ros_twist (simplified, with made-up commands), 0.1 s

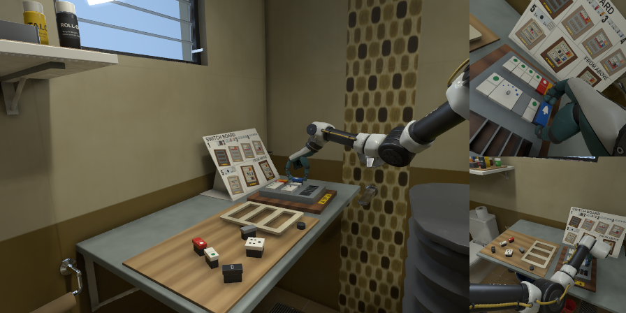R 545 -576 78, 1 0 -100, 100 -4 1, 49, tips 15 14 125, 24 78 125, 7 78 125, -10 43 56, -22 41 51. Base. Camera 195 555 393, 49 -85 -18, -87 -50 -4

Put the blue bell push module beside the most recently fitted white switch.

twist: {linear: {x: -0.118, y: -0.024, z: 0.020}, angular: {x: 0.00, y: 0.00, z: 0.00}}
gripper: {position: 0.060}
thumb: {thumb_x: 0.000, thumb_y: 0.000, thumb_z: 0.000}
index: {index_x: 0.000, index_y: -0.011, index_z: 0.000}
middle: {middle_x: 0.000, middle_y: 0.000, middle_z: 0.000}
ring: {ring_x: 0.000, ring_y: 0.003, ring_z: 0.018}
little: {little_x: 0.005, little_y: -0.007, little_z: 0.019}
cmd_vel: {linear: {x: 0.000, y: 0.000}, angular: {z: 0.00}}
